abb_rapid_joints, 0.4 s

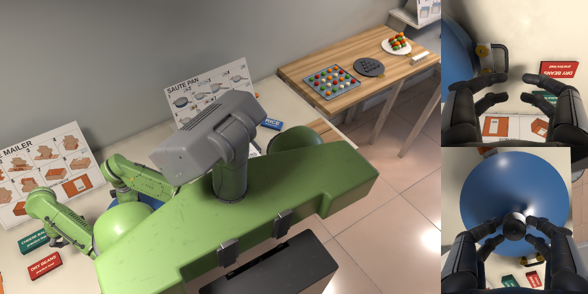R joints -45 25 30 53 127 138 7, 459 181 939, 0 0 -100, -97 26 0, 38, tips 18 -27 147, 18 27 147, -18 27 146, -18 -27 147. L joints 30 -7 56 66 121 148 4, 457 411 941, 4 0 -100, -7 100 0, 21, tips 18 19 130, 18 -18 130, -18 -17 130, -18 18 130. Torso joints 761. Base. Camera -265 161 2041, 58 -28 -77, -47 -88 -3
T_ROB_R: MoveAbsJ [-44.9,25.4,30.0,53.1,127.2,138.5,7.0], vmax, fine, tool0;
T_ROB_R: g_MoveTo 38.2;
T_ROB_R: Set_thumb [18.2,-27.1,146.8];
T_ROB_R: Set_index [18.4,27.1,146.8];
T_ROB_R: Set_middle [-18.4,26.7,146.3];
T_ROB_R: Set_ring [-18.4,-27.0,146.7];
T_ROB_L: MoveAbsJ [30.1,-7.4,56.4,66.2,121.0,148.2,4.1], vmax, fine, tool0;
T_ROB_L: g_MoveTo 20.6;
T_ROB_L: Set_thumb [17.9,18.7,130.4];
T_ROB_L: Set_index [18.4,-18.0,130.5];
T_ROB_L: Set_middle [-18.4,-17.4,130.1];
T_ROB_L: Set_ring [-18.4,18.0,130.4];
Set_torso [761.0];
Set_base [0.0,0.0,0.0];

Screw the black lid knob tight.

T_ROB_R: MoveAbsJ [-45.0,22.6,37.9,45.8,129.8,134.5,-46.2], vmax, fine, tool0;
T_ROB_R: g_MoveTo 38.0;
T_ROB_R: Set_thumb [18.4,-27.7,146.7];
T_ROB_R: Set_index [18.4,27.6,146.8];
T_ROB_R: Set_middle [-18.4,27.2,146.6];
T_ROB_R: Set_ring [-18.4,-27.4,146.6];
T_ROB_L: g_MoveTo 20.8;
T_ROB_L: Set_thumb [17.9,18.6,130.4];
T_ROB_L: Set_index [18.4,-18.4,130.4];
T_ROB_L: Set_middle [-18.4,-17.5,130.1];
T_ROB_L: Set_ring [-18.4,18.1,130.3];
Set_base [0.0,0.1,0.0];
